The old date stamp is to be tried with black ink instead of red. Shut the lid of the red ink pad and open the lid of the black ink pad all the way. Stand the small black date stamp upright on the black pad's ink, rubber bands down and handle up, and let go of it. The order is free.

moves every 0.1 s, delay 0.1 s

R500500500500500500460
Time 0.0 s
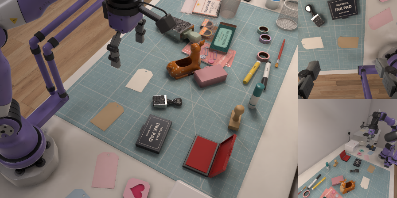C551 R492604366500600500449500414082

R507502500501501498460
R519506500502502495460
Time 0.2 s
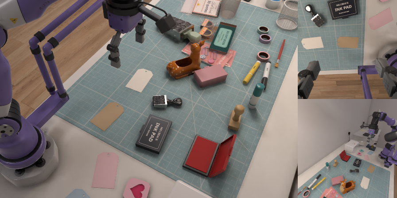C551 R492604366501600500449501414082

R534510500503503491500
R548514500504504488500
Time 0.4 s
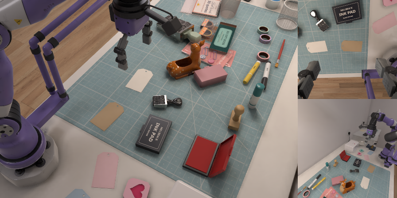C551 R498606366505600502447505415081

R555518497503502486460
R557521492502500486460
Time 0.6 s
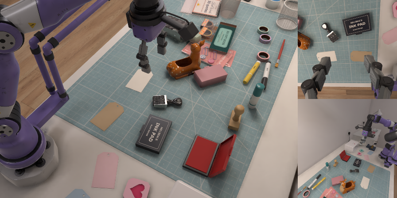C551 R509609366514599504445512417047

R555525486501498488460
R551529482500496490460
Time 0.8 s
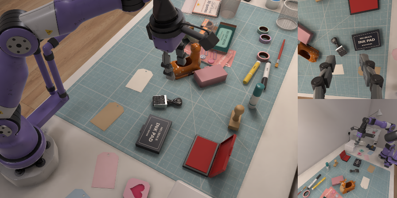C551 R521614364523597506447517417033

R546532478498495492500
R543534474497495493500
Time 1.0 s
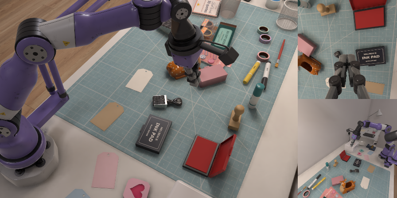C551 R532621360529596506451520415000

R539535471497496493500
R536537469497496494500
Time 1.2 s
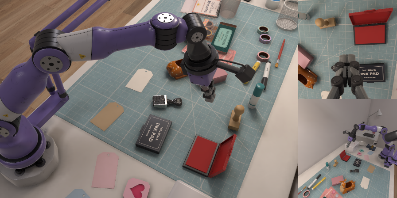C551 R541629354532594505455520413000

R533538468496496494500
R529538467496496494500
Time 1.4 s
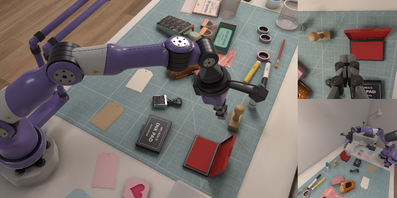C551 R548637347536593504459520411000

R522533472497497495500
R516524479498498496500
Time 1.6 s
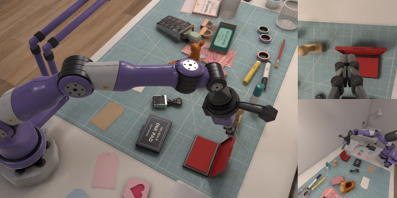C551 R554646340539592503462519409000

R509514487498499498500
R504505495
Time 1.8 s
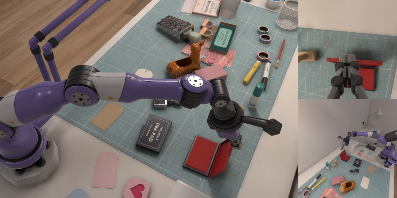C551 R557650336541591502464518409000

hold
hold
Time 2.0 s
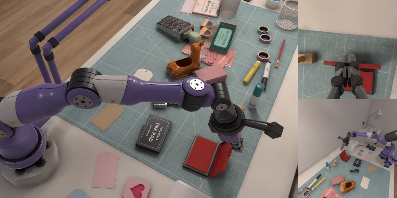C551 R557651335541591501464518409000

R500502500
R502510498
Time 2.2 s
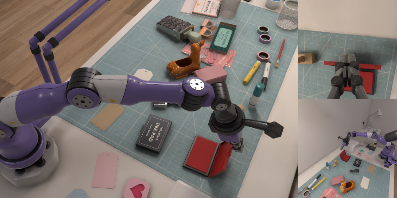C551 R557651335541591501464518409000

R502518498
R495515501
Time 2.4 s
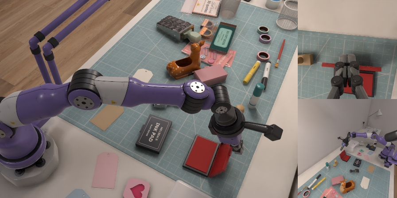C551 R558654335541591501464518409000

R487507505
R482501508
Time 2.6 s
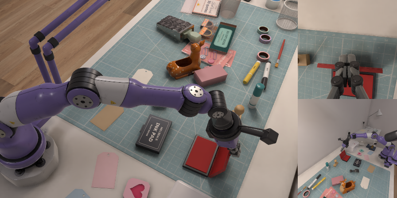C551 R556657335541591501464518409000

R480500510
R480501510
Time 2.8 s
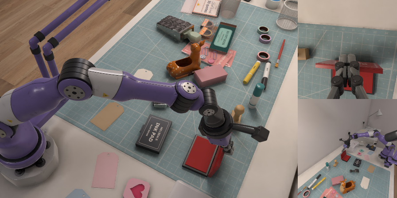C551 R552657337542591501464518409000

R480503509
R481506509
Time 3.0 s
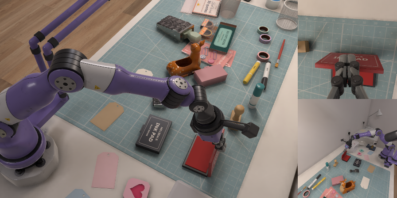C551 R548657339542591501464518409000

R482510509
R484513508
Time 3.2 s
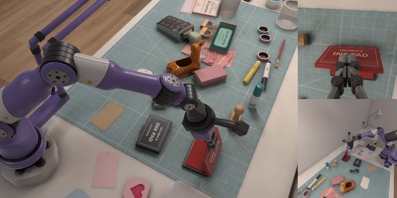C551 R544659341542591501464518409000

R487516507
R489518505
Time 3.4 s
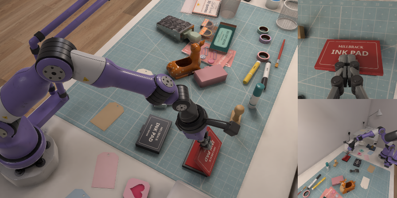C551 R540662343542591501464518409000

R492519503
R496517502
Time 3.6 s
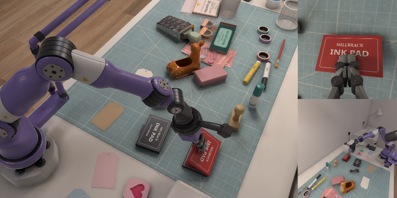C551 R538666344542591501464518409000

R499514501
R503510498
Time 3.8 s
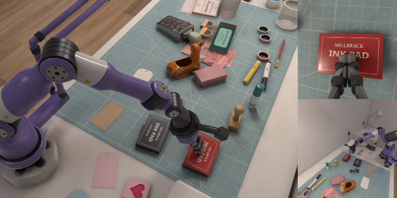C551 R537669345541591501464518409000

R507506496
R510503495
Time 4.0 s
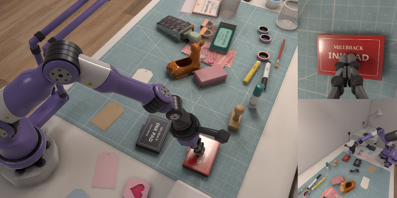C551 R538671344541591501464518409000

R511502494
R507502496
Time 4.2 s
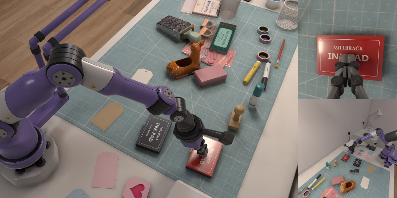C551 R541671343541591501464518409000

hold
hold
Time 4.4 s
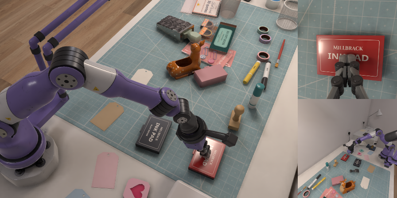C551 R542671342541591501464518409000

hold
R498491501499499500540
R495482503497495500540
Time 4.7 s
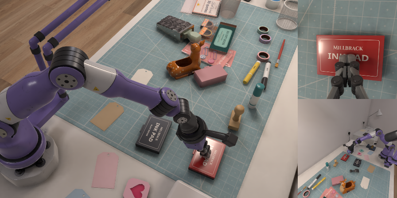C551 R542671342541591501464518409000

R486484508491484501540
R475491513485473502540
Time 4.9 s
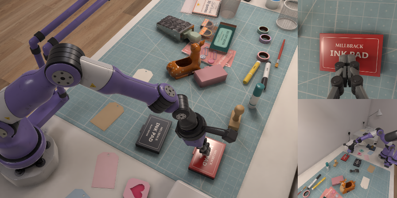C551 R541667343541591501467516407000

R470494516483468503540
R470496516482467503540
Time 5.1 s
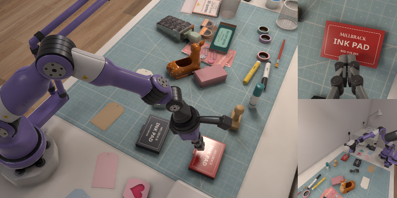C551 R536665346540592499486505401003

R470498516481466503540
R469498516481466503540
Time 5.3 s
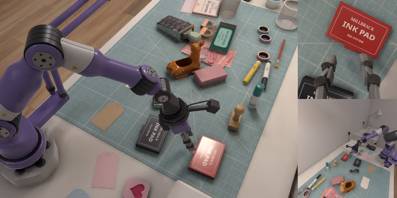C551 R529664349539592496511491401042

R469499516481467504500
R470500516481467504500
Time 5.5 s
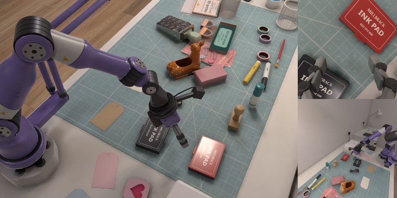C551 R522664353539592493536478409074

R471501515481466504500
R472501514482468504500
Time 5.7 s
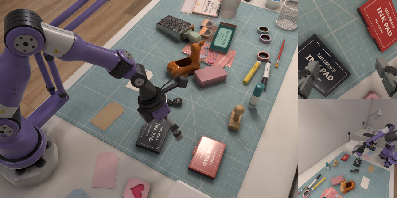C551 R515663356539591489557467425082

R477501513485474503500
R483501509488480502500
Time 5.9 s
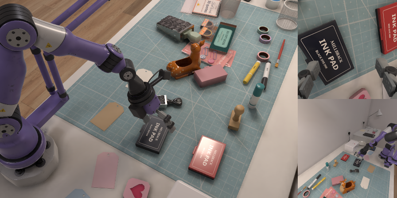C551 R509664359540591486574459447082

R491501505493489502500
hold
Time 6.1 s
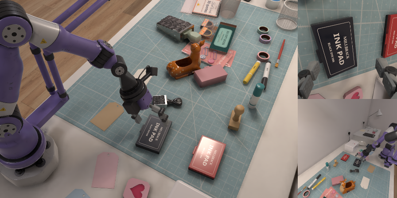C551 R505664362541590484582456463082

hold
hold
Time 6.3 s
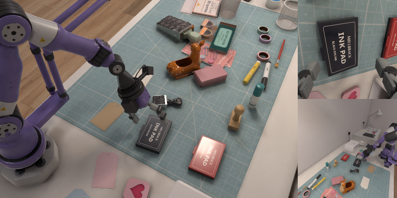C551 R505664362541590483583456467082

R500510500
R501520499
